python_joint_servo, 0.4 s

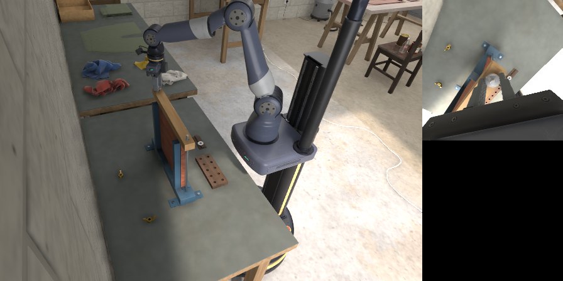R joints 37 32 75 0 73 0, 443 -288 1121, 0 0 -100, -60 -80 0, 29. Torso joints 588. Base. Camera 728 778 1789, -35 -66 -67, -91 42 7
arm.servo_j([0.645, 0.552, 1.308, -0.001, 1.280, -0.007])
arm.gripper.move(0.029)
torso.move(0.588)
base.move(0.000, 0.000, 0.000)

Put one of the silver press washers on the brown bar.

arm.servo_j([0.646, 0.561, 1.320, -0.001, 1.258, -0.008])
arm.gripper.move(0.000)
